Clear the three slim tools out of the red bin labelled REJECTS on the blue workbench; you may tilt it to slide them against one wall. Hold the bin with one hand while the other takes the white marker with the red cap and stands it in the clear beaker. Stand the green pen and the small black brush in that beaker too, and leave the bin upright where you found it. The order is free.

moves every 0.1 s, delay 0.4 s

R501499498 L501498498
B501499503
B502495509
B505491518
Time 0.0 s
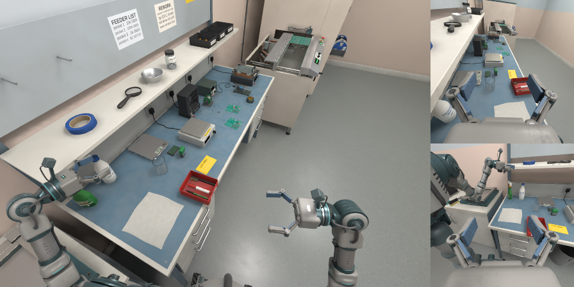C547 R538634305402514514514503599096e595691250 L397634346556518581583494444096e390684256

R503499499 B508486528
B510482537
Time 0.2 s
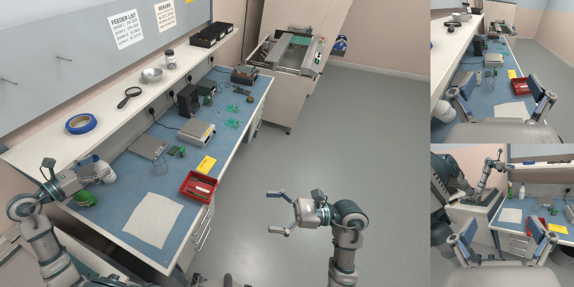C547 R538634305402514514514503599096e595691250 L397634346556518581583494444096e390684256

B512478546
B515474553
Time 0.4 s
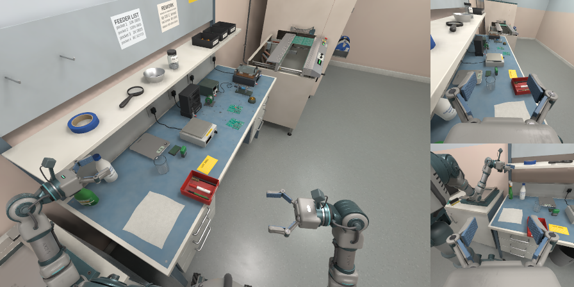C547 R538634304402515514514503599096e596691249 L397634346556518581583493444096e391684256

B517471560
B519469567
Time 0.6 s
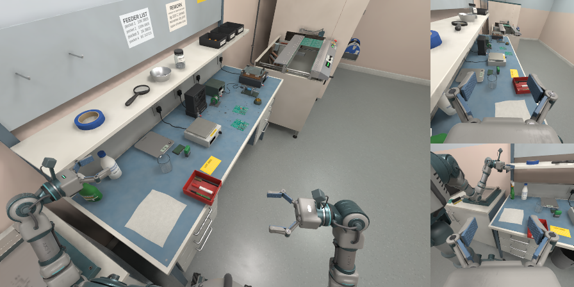C547 R539634305402515514514503599096e597691248 L398634346556517581583493444096e391684257

B521467571
L500499500 B522465575
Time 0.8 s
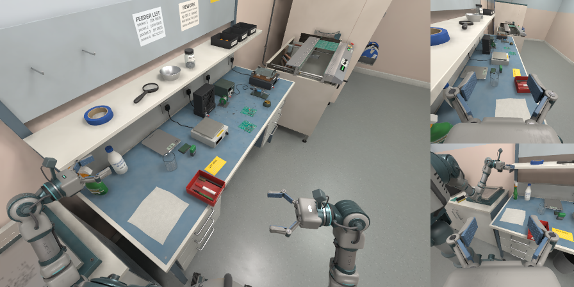C547 R539634305402514514514503599096e596691247 L398634346556518581583494444096e390684258

B523463578
B523462581
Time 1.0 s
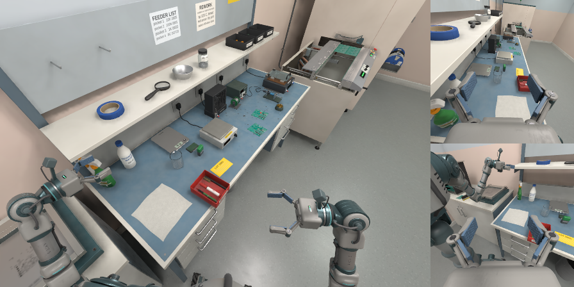C547 R539634305402514514514503599096e595691247 L398634346556518581583494444096e390684258

B524462582
B524462581
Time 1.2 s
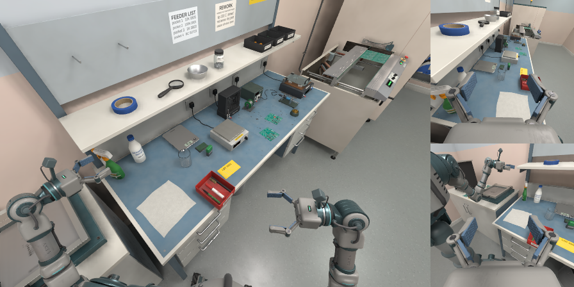C547 R538634305402514514514503599096e594691247 L397634346556518581583494444096e389684259

B523463580
B522464578
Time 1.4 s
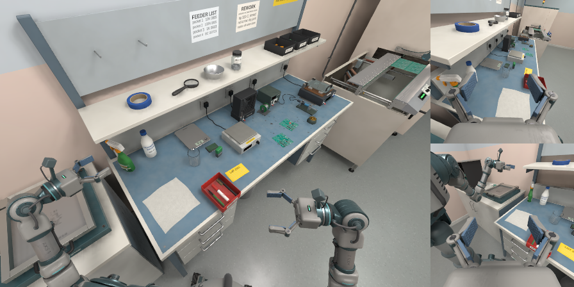C547 R538634305402514514514503599096e594691247 L397634346556518581583494444096e389684259

B521466574
B520467568
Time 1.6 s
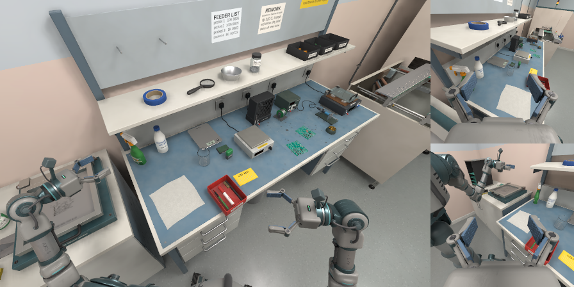C546 R538634305402514514514503599096e593691247 L397633346556518581583494444096e388684259

B518470562
B516473557
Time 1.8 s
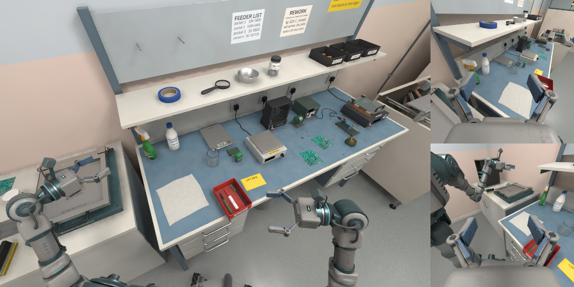C547 R537634305402514514514503599096e593690247 L396634346556518581583494444096e388684259

B514477550
B511480541
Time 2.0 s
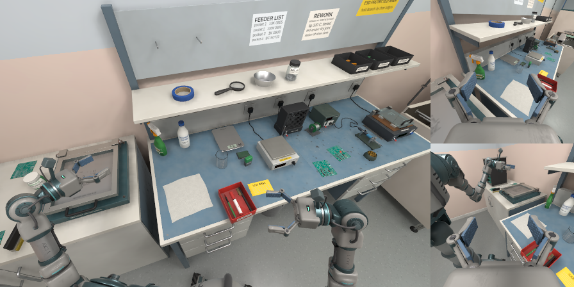C547 R537634305402514514514503599096e593690248 L396633346556518581583494444096e388684258

B509484533
B506489524
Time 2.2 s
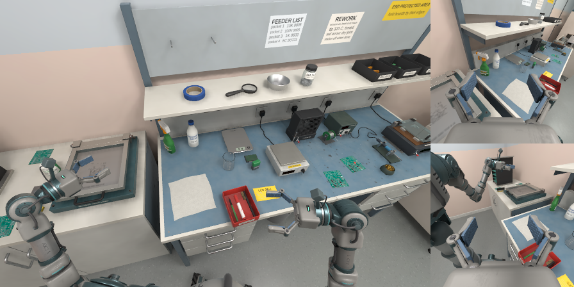C547 R537634305402514514514503599096e593690248 L396633346556518581583494444096e388684258

B504493514
B501497505
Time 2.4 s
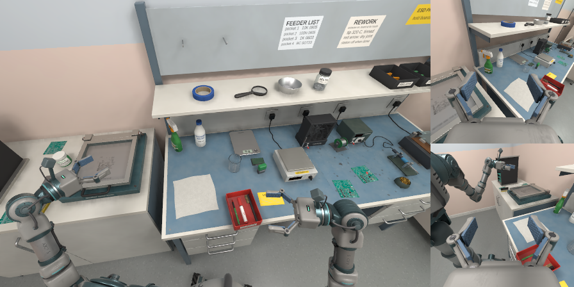C547 R537634305402514514514503599096e593690249 L396633346556518581583494444096e388684257

hold
hold
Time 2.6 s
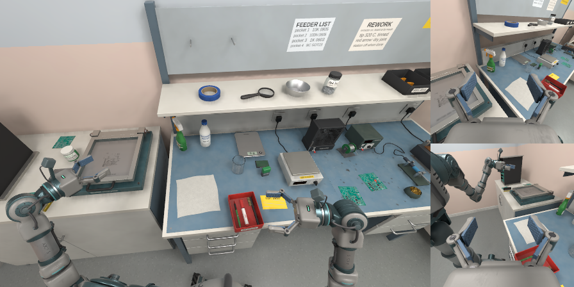C547 R537634305402514514514503599096e593690249 L396633346556518581583494444096e388684257

hold
hold
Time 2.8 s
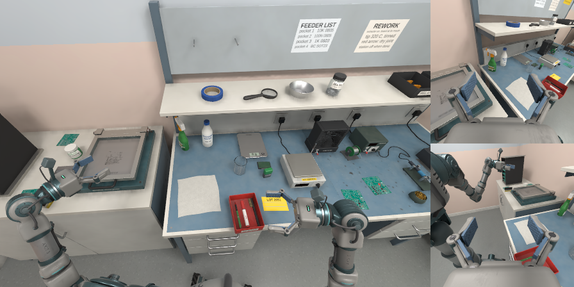C547 R537634305402514514514503599096e593690250 L396633346556518581583494444096e388684256

hold
hold
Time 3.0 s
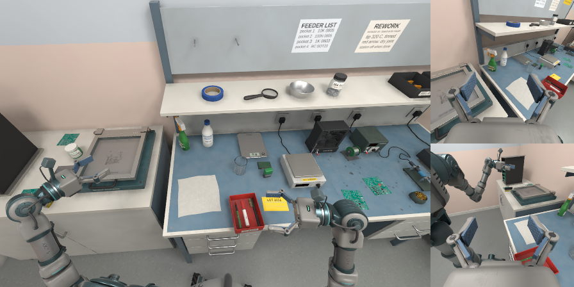C547 R537634305402514514514503599096e594690250 L396633346556518581583494444096e389684256

hold
hold
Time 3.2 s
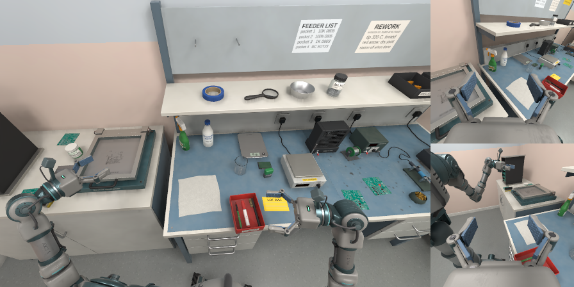C547 R537634305402514514514503599096e595691250 L396634346556518581583494444096e390684256

hold
R500501502497503495460 L516508497498505504460
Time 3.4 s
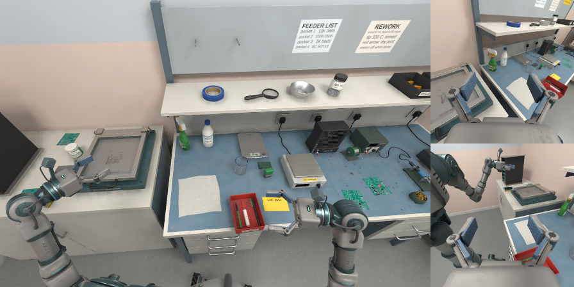C547 R537634305402514514514503599096e595691250 L396634346556518581583494444096e390684256

R499504505494506490460 L532519496495510507460
R500506507492508488460 L542525495493512509460
R500507508490509487460 L545528494492514511460
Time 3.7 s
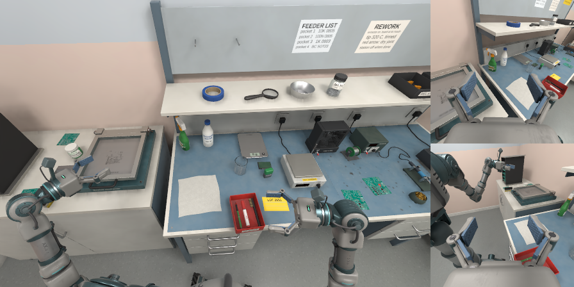C547 R538634305402514514514503599096e595691250 L397634346556518581583494444096e390684256

R499507508490510486468 L546529494492515511469
R499507508491510485500 L546529494492515511500
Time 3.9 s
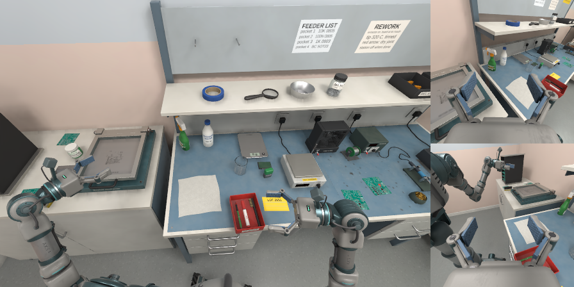C547 R537635305403517515516504599094e597690251 L399635346558520579581495442094e390684255

R499507508491509485500 L546529493493514510500e497497505
R499508509490509486500 L546529492494514510500e499498507
